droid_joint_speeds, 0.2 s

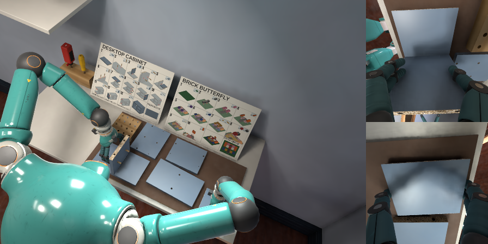R joints -56 132 27 107 -72 38 25, 349 -443 25, 0 -1 -100, -100 0 0, 126, tips 0 -77 143, 12 78 144, -12 78 144. L joints 120 53 -114 127 -87 40 87, 344 56 107, 1 -24 -97, 100 -9 3, 88, tips 0 53 146, 12 -51 147, -12 -52 147. Torso joints 469. Base. Camera -193 -351 1284, 58 14 -80, 41 -90 13

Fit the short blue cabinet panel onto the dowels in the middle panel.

[0.00, 0.00, 0.00, 0.00, 0.00, 0.00, 0.00, 0.04, 0.000, 0.122, 0.029, 0.000, -0.088, 0.024, 0.000, -0.088, 0.025, 0.00, 0.00, 0.00, 0.00, 0.00, 0.00, 0.00, 0.30, 0.000, 0.000, 0.000, 0.000, 0.000, 0.000, 0.000, 0.000, 0.000, 0.000, 0.000, 0.000, 0.00]
